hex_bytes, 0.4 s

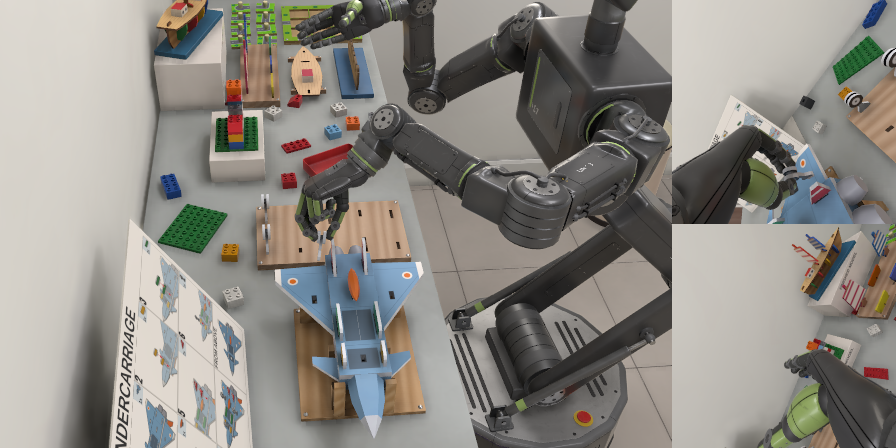R -17 737 1481, -60 -2 -80, -74 40 54, 96, tips 15 -12 123, 21 106 124, 4 106 125, -13 107 122, -28 104 102. L -13 909 1044, -8 93 -37, 99 12 10, 11, tips 15 -32 124, 24 -56 126, 6 -59 125, -9 -40 58, -21 -40 53. Base. Camera 1081, 1 65 76, 100 -2 0

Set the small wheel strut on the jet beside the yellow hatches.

8007FB8038008008000008008008008008008008008008008008008008008008003498DE8BB79B80382EFFF8008008008008008008008008007FD7EF7F57F57E97EB800800800
